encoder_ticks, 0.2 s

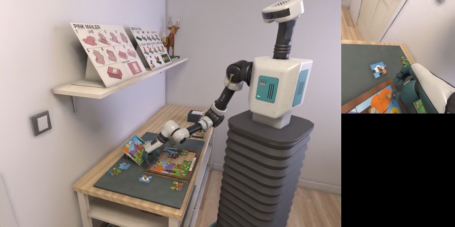R joints -10 26 102 0 -61 37, 394 -418 73, -1 -8 -100, 90 -44 2, 21, tips 15 29 124, 24 65 125, 6 65 125, -10 40 66, -22 39 59. Torso joints 431. Base. Camera 971 403 742, -61 -71 -36, -76 65 1
1936,2341,3204,2045,1359,2466,21,15,29,124,24,65,125,6,65,125,-10,40,66,-22,39,59,431,0,0,2048

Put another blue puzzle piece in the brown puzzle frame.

2082,2312,3037,1947,1293,2560,21,15,28,124,24,65,125,6,65,125,-10,40,66,-21,39,58,431,0,0,2048
